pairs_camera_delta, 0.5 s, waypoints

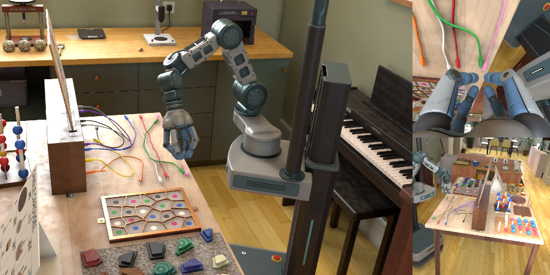R -82 59 1743, 18 98 1, 93 -16 -32, 22, tips 0 -21 157, 21 0 158, 0 21 158, -21 0 158. Base. Camera 925, 7 -89 -45

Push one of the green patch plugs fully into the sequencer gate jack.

position x=-3 y=+15 z=+8 rotation rx=+0.8 ry=-2.3 rz=-0.7 grip=+1 thumb thumb_x=+0 thumb_y=-1 thumb_z=+0 index index_x=+0 index_y=+0 index_z=+0 middle middle_x=+0 middle_y=+0 middle_z=+0 ring ring_x=+0 ring_y=+0 ring_z=+0
